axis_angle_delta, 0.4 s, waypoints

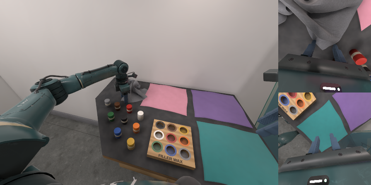R 412 -226 992, 20 9 -98, 94 -30 16, 34. L 546 309 814, 0 0 -100, -68 -73 0, 56. Base. Head 22 38. Camera 109 32 1256, 73 30 -61, 38 -93 0

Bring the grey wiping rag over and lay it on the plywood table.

right position: 0.0 0.0 0.0; rotation: -0.78 0.28 -0.56 0.2
left position: 0.0 0.0 -0.3; rotation: -0.32 0.77 0.55 0.7; gripper: 5.0
base: 0.0 0.0 0.0
head: 0.2 -0.1
